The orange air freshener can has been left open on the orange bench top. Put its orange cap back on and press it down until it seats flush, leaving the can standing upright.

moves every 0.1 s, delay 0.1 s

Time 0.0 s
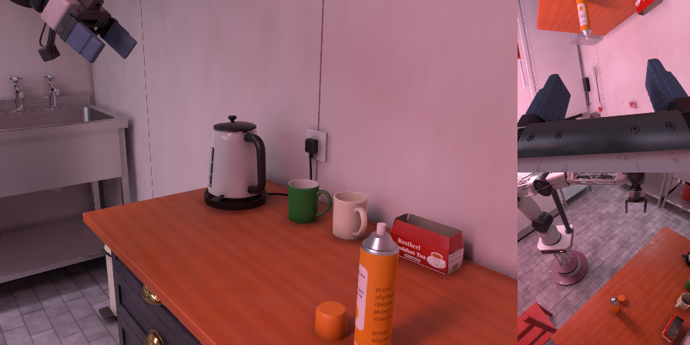C517 R441510458573566482525499597094e341501326

hold
R505501498497498501500e501494499
R513504495493494504500e504484498
R522509492488490506500e507483499
R529513490485486508500
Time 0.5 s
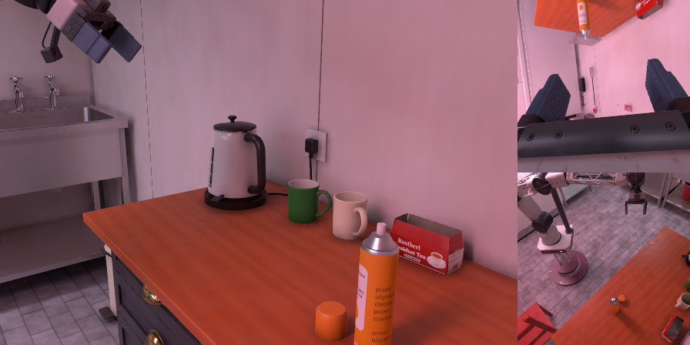C517 R446512456571568481517510598094e343496326

R532517489482484509500
R534518488481484510500
R533520489481483510500
R533523489480483510500
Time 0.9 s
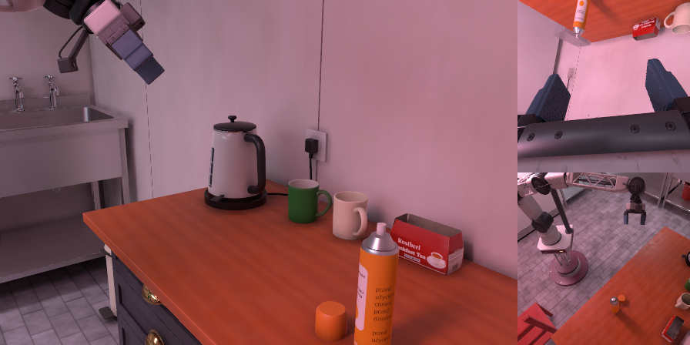C517 R460520452566572479490536593094e349493327

R532523488480483510500e516502507
R531525489480483510500e516504508
R531524489481483510500
R530526490481483510500
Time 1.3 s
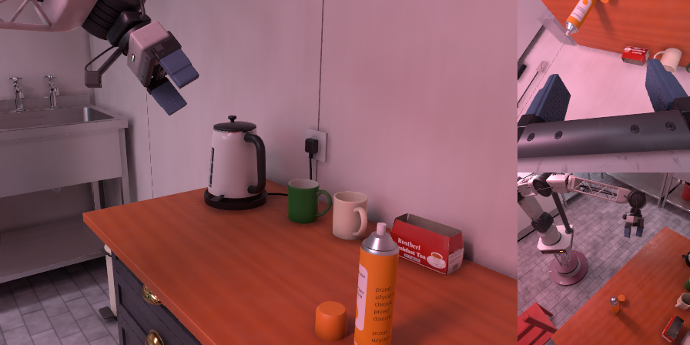C517 R474530447561575473461557572094e356494331

R530526490481483510500
R529527490480483510500
R530528490480483509500
R529528490481483509500e518508510
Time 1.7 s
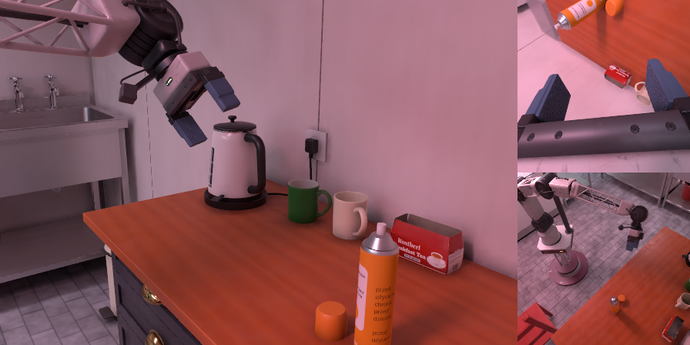C517 R487542443557575466438567541094e363495335

R528528490481483510500e518509510
R527528490480483510500e518508510
R527529490480483510500e518508510
R527530489480483510500
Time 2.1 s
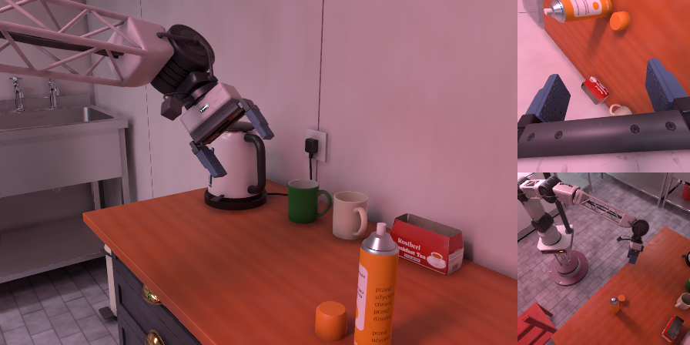C517 R499554438556572459422562504094e371498339

R527529490481483509500
R526530490481483509500
R526531489481483510500
R525530490480483510500
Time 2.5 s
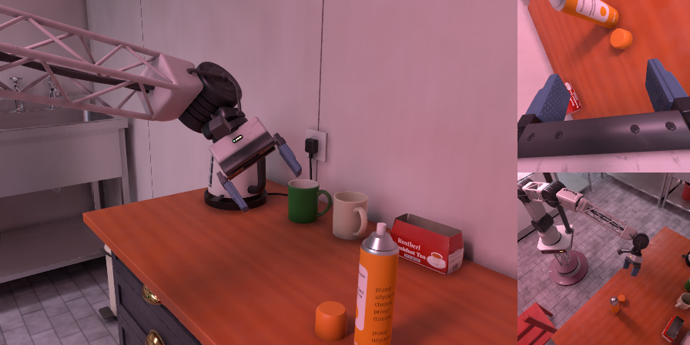C517 R510567434557568453418546467094e379501343

R524532490480483510500
R524531489481483509500e516513506
R523531488481484509500e515514505
R521531489482484509500
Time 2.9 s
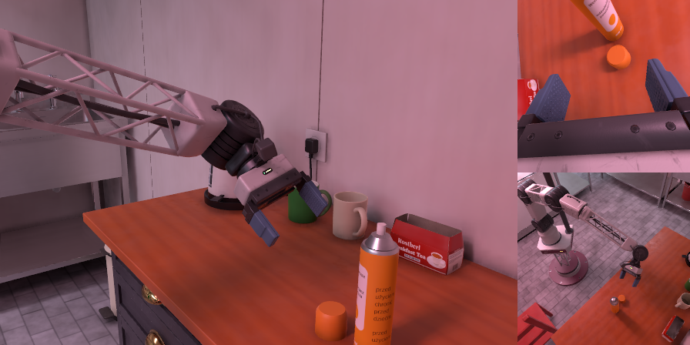C517 R520580429559562449425520437094e386507346

R517526490484486508500
R513521491488489506500
R508513494492493504500
R503505498
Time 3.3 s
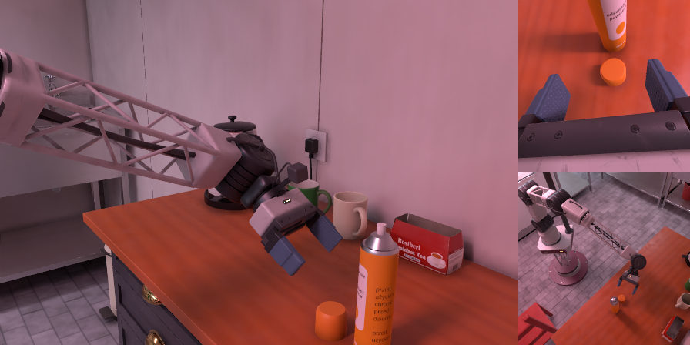C517 R526589425562558447435500424094e390509348

hold
hold
R503509495500500500471
R507519489
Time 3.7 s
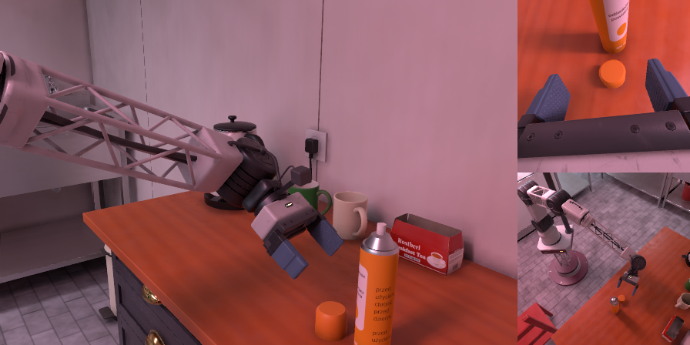C517 R527591424562558447436500423094e390509347

R510529485
R513533485e509516498
R513535487
R512531489
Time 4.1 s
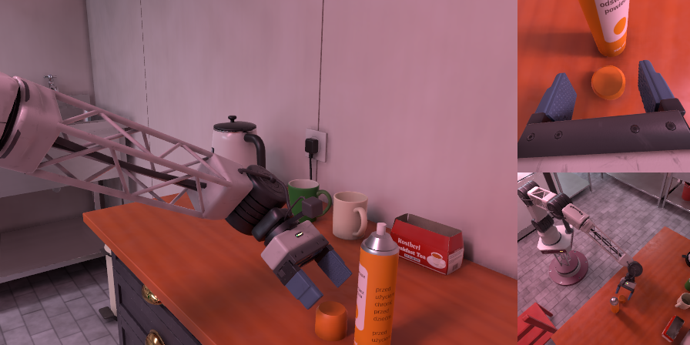C517 R532604419562558447436500424065e394515347

R509523492
R506518495
R503508497
R501503499
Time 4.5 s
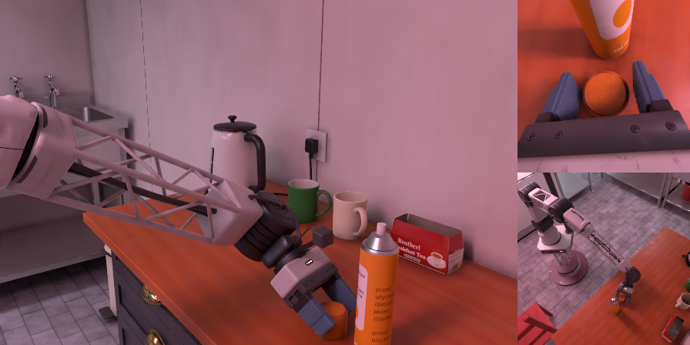C517 R534612416562558447436500424065e397518347

hold
R500500500
hold
R500500500500500500497
R500501500
R500502500
hold
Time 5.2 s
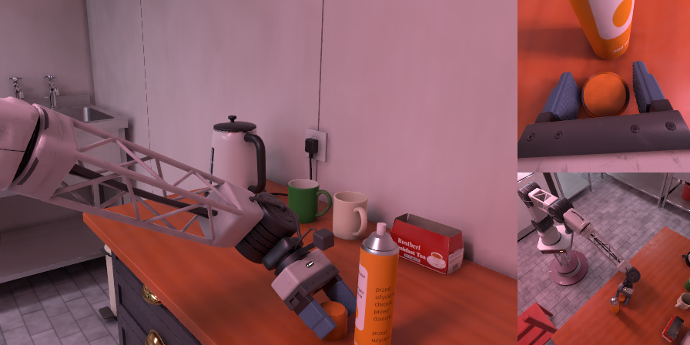C517 R535612416562558447436500423065e397518347

hold
R500500500500500500497
hold
R500500500500500500497
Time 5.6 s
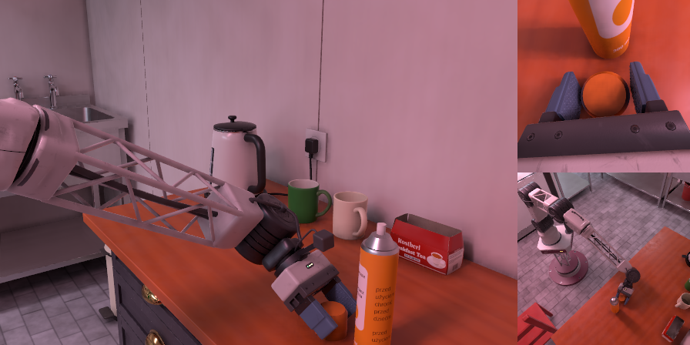C517 R535612416562558447436500423059e397518347

hold
R500500500500500500497
hold
R500500500500500500497
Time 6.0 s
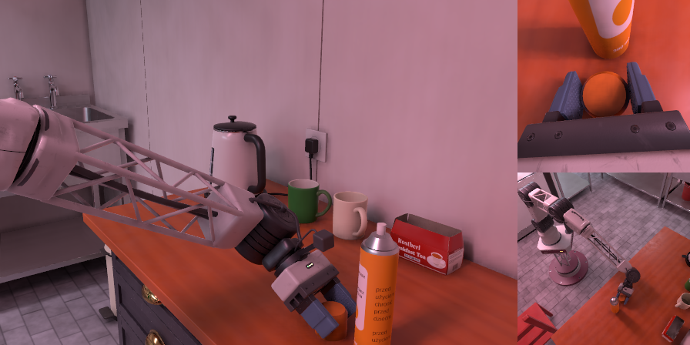C517 R535612416562558447436500423053e397518347

hold
R500500500500500500497
hold
R500499500
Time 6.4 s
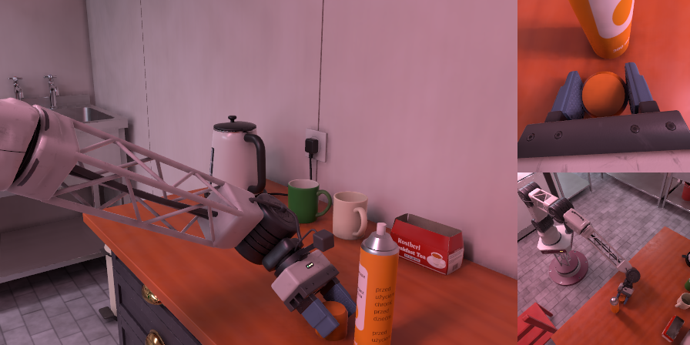C517 R535612416562558447436500423048e397518347

R499492501500500500497
R498483502
R498473502
R498466502500500500497e492487495
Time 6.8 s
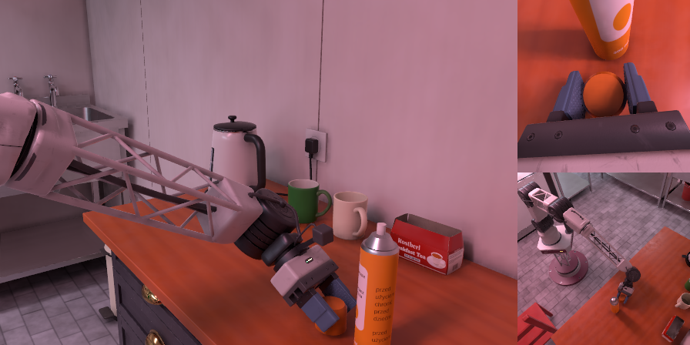C517 R534608417562558447436500423046e396515347

R498457502e491485493
R498453501
R499448499
R499449497
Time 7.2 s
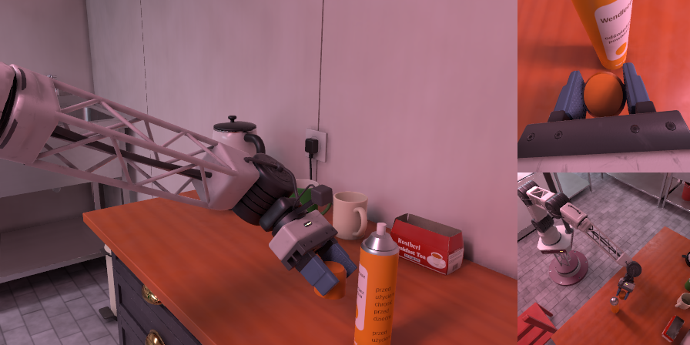C517 R533589417562558448436500423045e392507343

R500449495500500500497e491482490
R500450495
R501457495
R501461495
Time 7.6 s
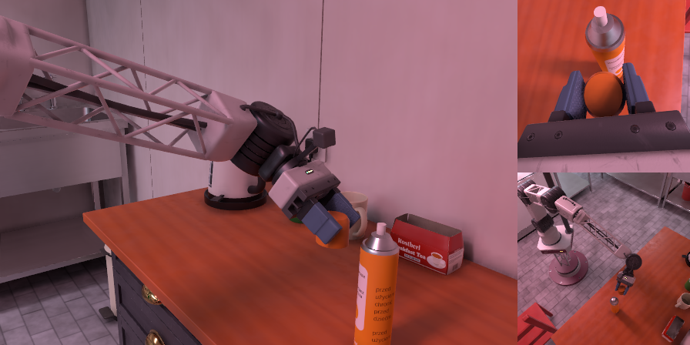C517 R533568415562558448436500423044e389500340

R500470496
R500477498
R500487499
hold
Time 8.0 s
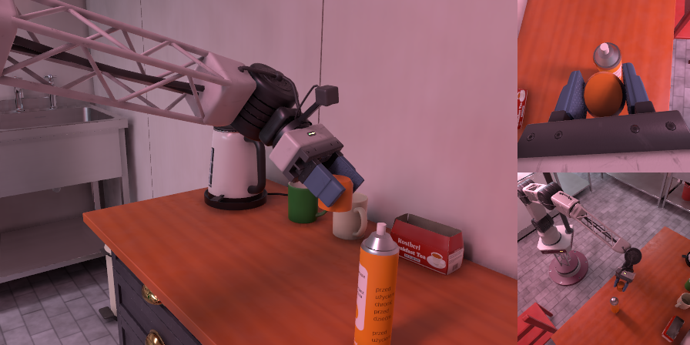C517 R533556414562558448436500423044e387496338

hold
hold
R507500494
R514500488
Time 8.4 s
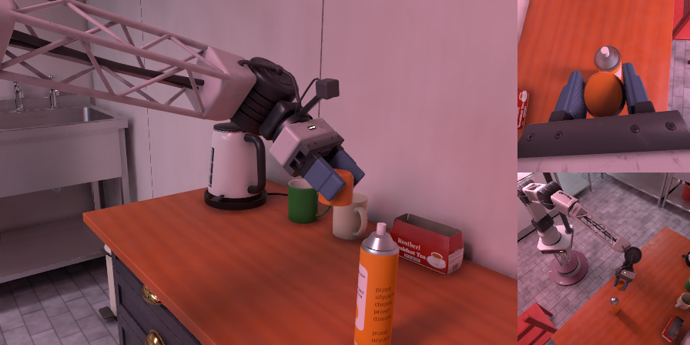C517 R533555414562558448436500423044e388496338

R519501483e508505495
R520502482
R521505481
R521508482
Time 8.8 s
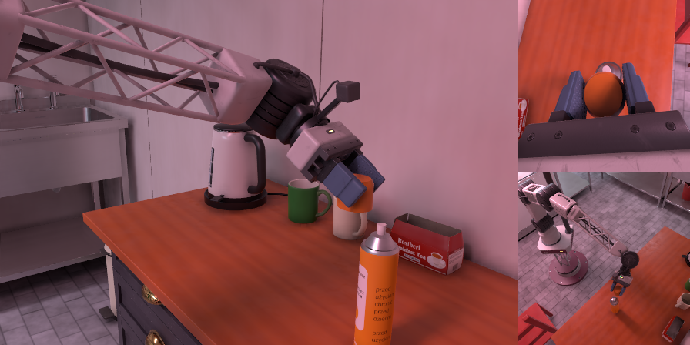C517 R542556406562558447436500423044e392497336

R515513487
R509516492
R504518497
R502516499500500499507
